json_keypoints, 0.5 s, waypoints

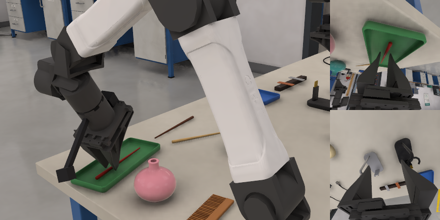R 398 -295 916, -4 -2 -100, -2 100 -2, 75. L 437 381 819, 26 -47 -84, 88 48 0, 21. Camera -254 651 1206, 81 -47 -36, -52 -85 -5
{"right": {"points": [402.7, -292.6, 1035.6, 398.9, -343.0, 916.9, 397.0, -248.0, 914.7]}, "left": {"points": [405.9, 438.1, 919.8, 454.8, 391.1, 818.6, 418.7, 371.3, 818.7]}}

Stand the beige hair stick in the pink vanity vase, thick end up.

{"right": {"points": [402.7, -292.5, 1035.6, 398.9, -342.9, 916.9, 397.0, -248.0, 914.7]}, "left": {"points": [414.2, 424.5, 940.1, 460.1, 377.7, 837.5, 423.1, 359.6, 837.5]}}
